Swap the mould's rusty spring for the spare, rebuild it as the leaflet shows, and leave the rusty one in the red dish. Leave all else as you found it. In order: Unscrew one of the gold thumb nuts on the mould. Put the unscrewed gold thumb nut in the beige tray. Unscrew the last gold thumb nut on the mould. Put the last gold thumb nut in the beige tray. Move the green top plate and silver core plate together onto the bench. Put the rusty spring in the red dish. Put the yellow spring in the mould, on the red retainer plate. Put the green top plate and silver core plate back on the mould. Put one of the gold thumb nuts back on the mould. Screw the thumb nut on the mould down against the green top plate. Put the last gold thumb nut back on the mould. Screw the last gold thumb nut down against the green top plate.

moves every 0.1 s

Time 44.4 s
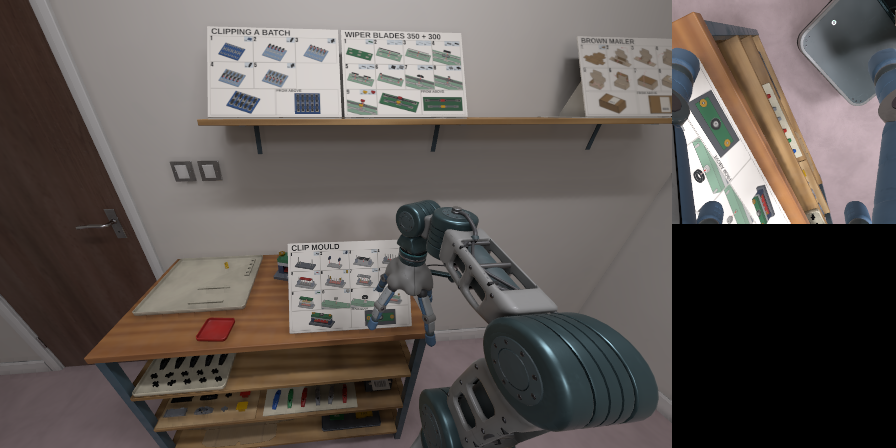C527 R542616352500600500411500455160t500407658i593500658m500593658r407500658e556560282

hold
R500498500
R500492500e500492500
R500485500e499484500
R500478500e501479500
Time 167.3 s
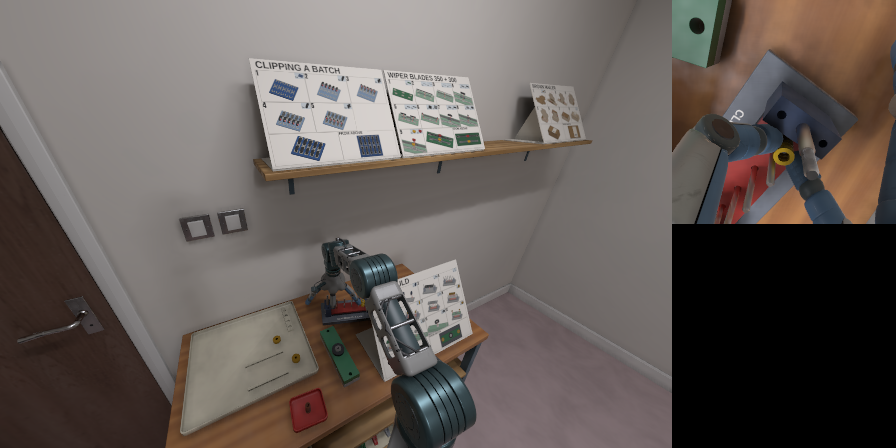C527 R496682422500600500500500600011t500485657i607500651m500515657r393500651e522594358

R500505500
R500505500
R500503500
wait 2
Rt500502499m500497498
Rt500499500m500499500
Rt500498500m500502500
Rt500496500m500504500
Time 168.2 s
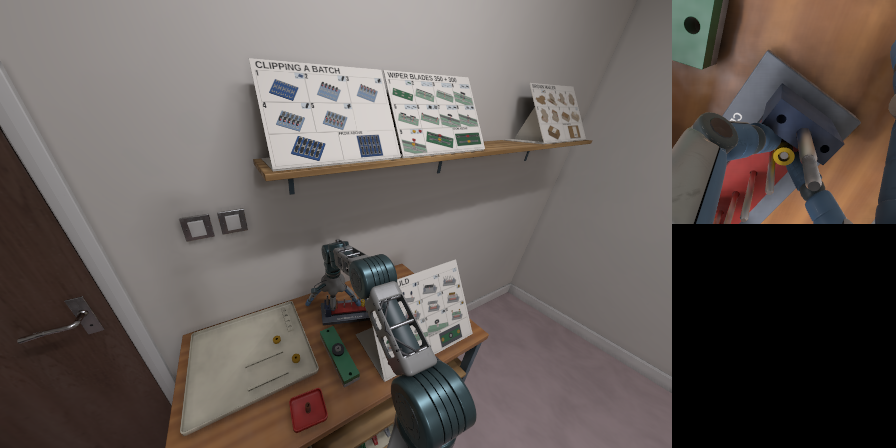C527 R496684422500600500500500600014t500483657i607500651m500517657r393500651e522594359

Rt500496500m500504500
Ri503500498r497500498
Ri506500496m500502500r494500496
hold
Rr497500498
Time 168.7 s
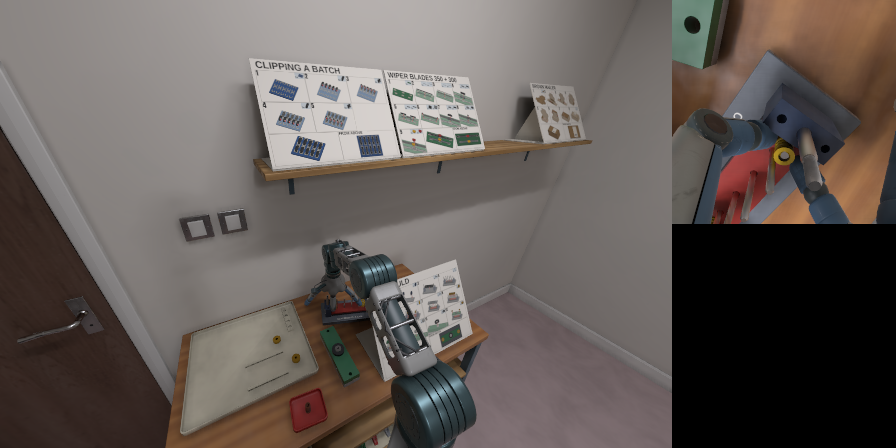C527 R497684422500600500500500600021t500480657i612500648m500520657r388500648e522594359

R500499500
R500494500t500499500
R500487500
R500480500i503500498r497500498
R501475500i507500495r493500494
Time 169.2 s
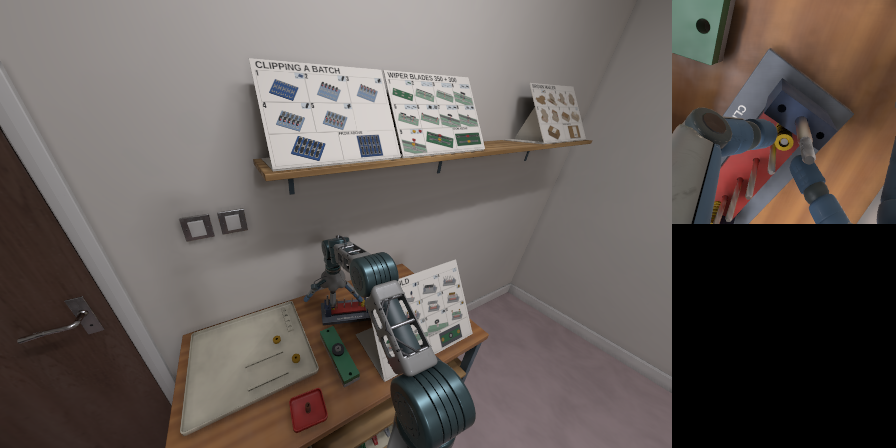C527 R497678422500600500500500600023t500479657i614500646m500520657r386500647e523592358

R501472498i508500494r491500493
R500471495i508500494r492500493
R500476491
R501484488i503500497r497500497
R501492490
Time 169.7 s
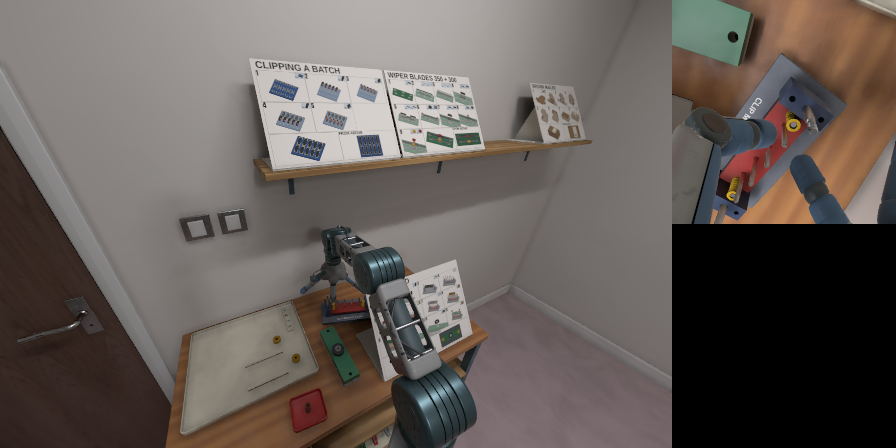C527 R497666418500600501500499600023t500479657i623500639m500520657r377500639e524585353

R501498495i501500499
hold
hold
hold
Rt500496502i499500501m500504502r501500501
Rt500479506i492500506m500521506r508500506
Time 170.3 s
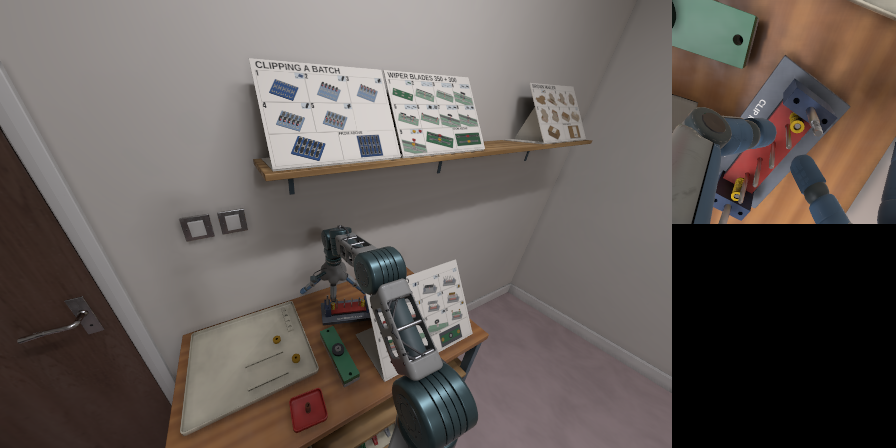C527 R497666417500600500500500600028t500476659i623500639m500523658r377500639e525584352

Rt500455506i481500513m500547506r519500513
Rt500443500i474500516m500562500r526500516
Rt500450494i478500513m500553494r522500513
hold
hold
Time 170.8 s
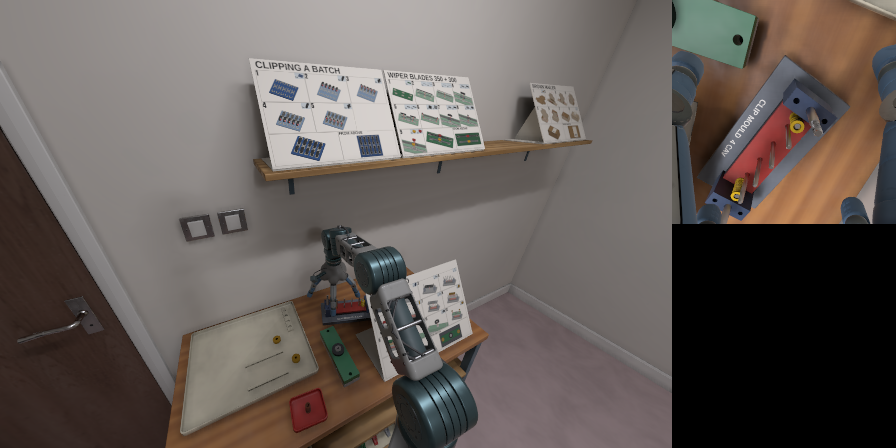C527 R497666417500600500500500600160t500408658i595500657m500590659r405500657e525584352

hold
Ri499500500
R500494500t500512500i487500500m500489500r513500500
R500483500500501500500m500488500
R499468499500502500500t500510499i489500499m500489499r511500499e501494496
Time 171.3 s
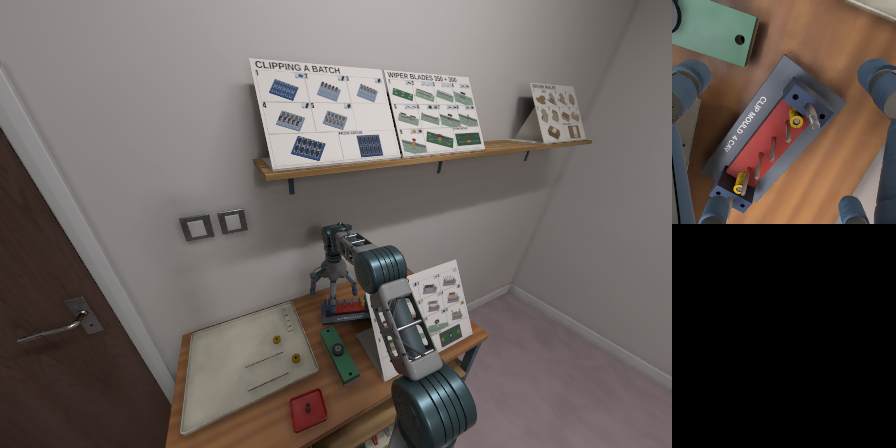C527 R497661417500600500501500600146t500418658i583500658m500583658r417500658e525583352

R499454498500503500500t500510499i490500499m500490499r510500499e501491495
R499445497500503500500t500511500i489500500m500489500r511500500e499488494
R498443494499504500500t500512500i488500500m500488500r512500500e498487496
R496452489499504500500t500505500i489500500m500489500r512500500
R496465484500503499500t500503500i495500500m500495500r505500500
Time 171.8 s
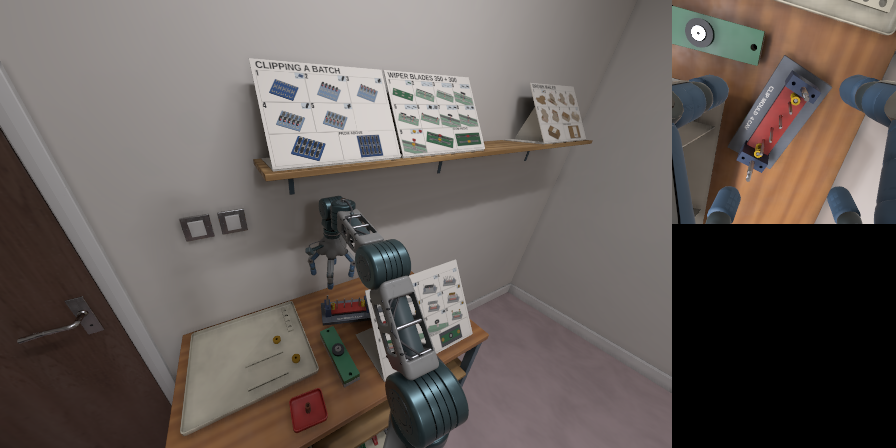C527 R496634413499600501508500600117t500431657i567500658m500567657r433500658e525577348

R496476474499503500500t500504500i496500500m500496500r503500500e500481479
R500481462499504500500i496500500m500496500r503500500
R504482453500505500500t500505500i493500500m500493500r507500500
R508482450500505500500t500502500i497500500m500497500r503500500
R509490455499504500500i501500500m500501500r499500500
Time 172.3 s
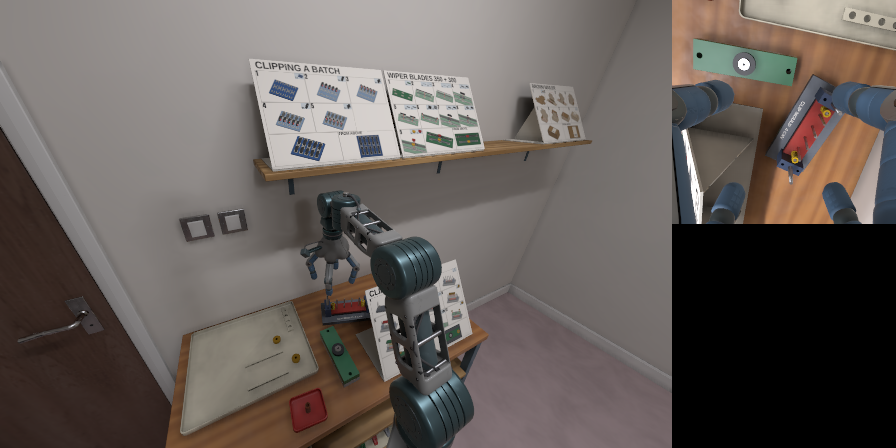C527 R497624392499600501515499599106t500437658i562500658m500562657r438500658e531565330

R508502463499503499500t500499500r498500500
R507518469499504499500
R506535474499504500500
R505549480499505500500
R504558486499505500500
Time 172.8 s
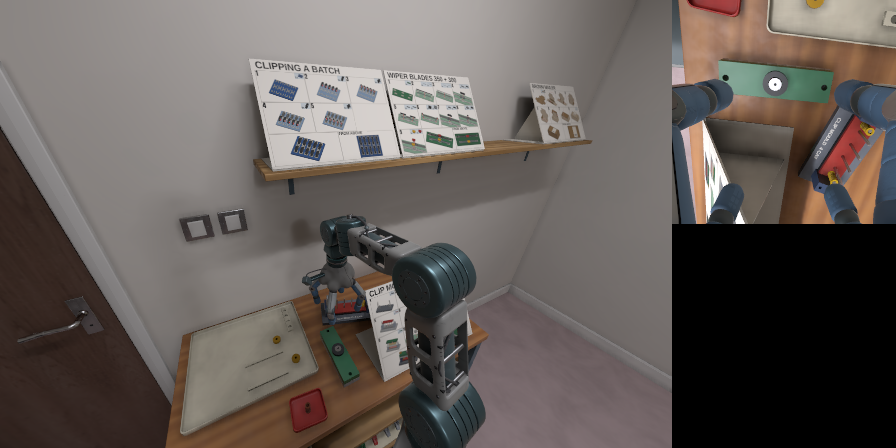C527 R500641377501600500524500597109t500436658i564500658m500564657r436500658e538561318

R502562490499505501500
R501563493500505501500
R502561495500504500500e493512515
R501557497500503500500
R501547498501503501500
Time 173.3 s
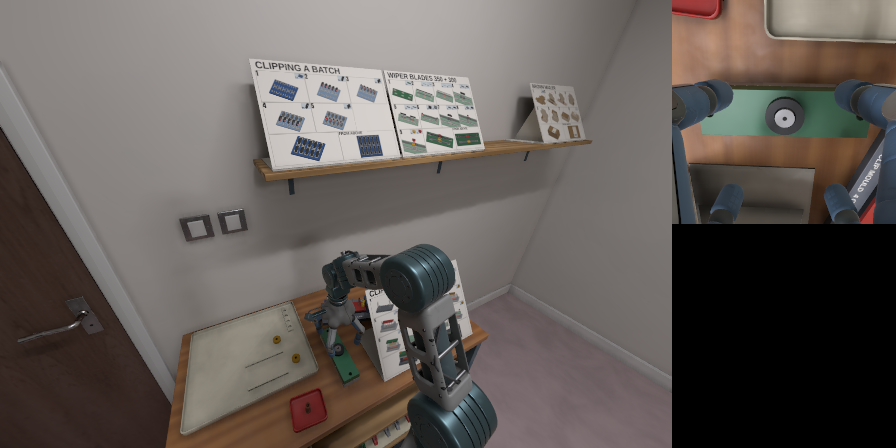C527 R501673374501600499531501595109t500436657i564500658m500564657r436500658e534566324

R500534500501502501500
R500520500
R500508500
hold
hold
hold
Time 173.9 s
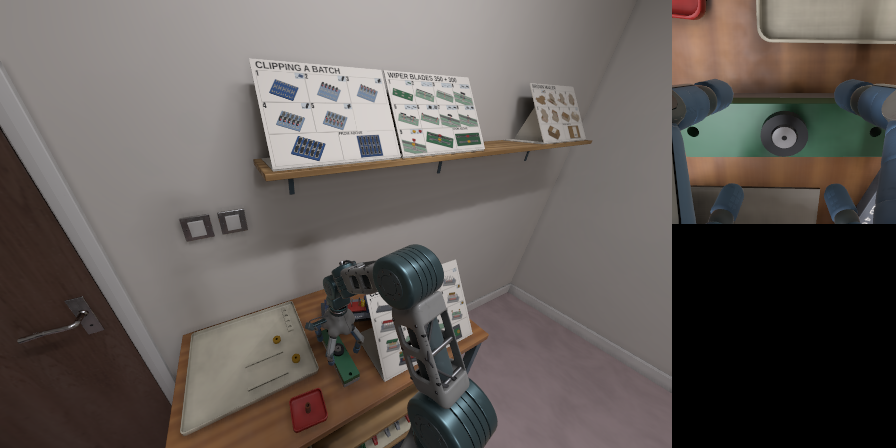C527 R501680374500600500532500595109t500436657i564500658m500564657r436500658e532569328

R501509501
R501519501
R500527500
R500529500
R500524500
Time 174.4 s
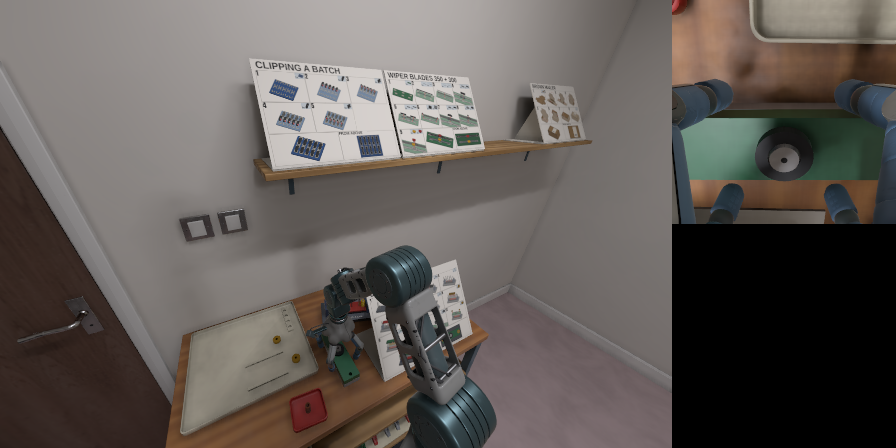C527 R501690374500600500532500595109t500436658i564500658m500564657r436500658e529573333

R500516500t500506500i494500500m500494500r506500500
R500508499t500512500i488500500m500488500r512500500
Rt500512500i488500500m500488500r512500500
Rt500512500i488500500m500488500r512500500
Rt500501500i499500500m500499500r501500500
